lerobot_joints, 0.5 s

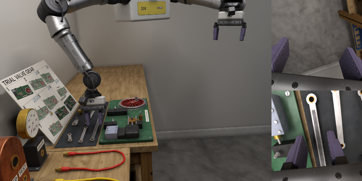R joints 62 72 -124 93 34 -30 -78, 336 -545 50, 24 -17 -96, -58 -81 0, 38. L joints 71 15 -72 82 -107 91 -7, 573 6 344, 2 -15 -99, -94 -35 3, 94. Torso joints 745. Base. Camera 1132 -890 450, -78 55 -31, 59 80 -6
{"right_j1.pos": 61.6, "right_j2.pos": 72.4, "right_j3.pos": -124.4, "right_j4.pos": 93.0, "right_j5.pos": 33.8, "right_j6.pos": -29.5, "right_j7.pos": -78.2, "right_grip.pos": 41, "left_j1.pos": 71.2, "left_j2.pos": 15.3, "left_j3.pos": -72.3, "left_j4.pos": 82.1, "left_j5.pos": -107.2, "left_j6.pos": 91.1, "left_j7.pos": -6.6, "left_grip.pos": 100, "t1.pos": 744.7, "forward.pos": 0.0, "left.pos": 0.0, "turn_left.pos": 0.0}

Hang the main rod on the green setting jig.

{"right_j1.pos": 59.5, "right_j2.pos": 71.0, "right_j3.pos": -123.4, "right_j4.pos": 91.0, "right_j5.pos": 31.4, "right_j6.pos": -28.7, "right_j7.pos": -75.5, "right_grip.pos": 25, "left_j1.pos": 71.2, "left_j2.pos": 15.3, "left_j3.pos": -72.3, "left_j4.pos": 82.1, "left_j5.pos": -107.2, "left_j6.pos": 91.1, "left_j7.pos": -6.6, "left_grip.pos": 100, "t1.pos": 744.6, "forward.pos": 0.0, "left.pos": 0.1, "turn_left.pos": 0.0}
